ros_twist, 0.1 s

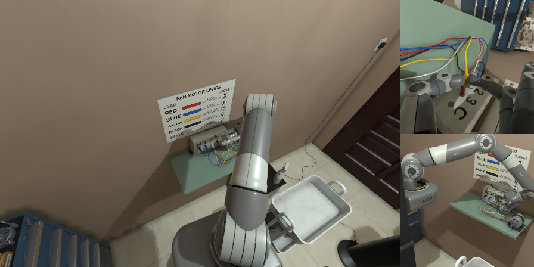R 530 -239 85, -6 79 -61, -10 60 79, 4, tips 0 -17 158, 30 116 165, 0 11 160, -30 116 164. Base. Camera 15 128 857, 64 -24 -73, -35 -94 0

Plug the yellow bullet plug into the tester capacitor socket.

twist: {linear: {x: 0.081, y: -0.036, z: -0.060}, angular: {x: 0.03, y: 0.03, z: -0.02}}
gripper: {position: 0.000}
thumb: {thumb_x: 0.000, thumb_y: 0.000, thumb_z: 0.000}
index: {index_x: 0.000, index_y: 0.000, index_z: 0.000}
middle: {middle_x: 0.000, middle_y: -0.010, middle_z: -0.005}
ring: {ring_x: 0.000, ring_y: -0.012, ring_z: 0.007}
cmd_vel: {linear: {x: 0.000, y: 0.000}, angular: {z: 0.00}}
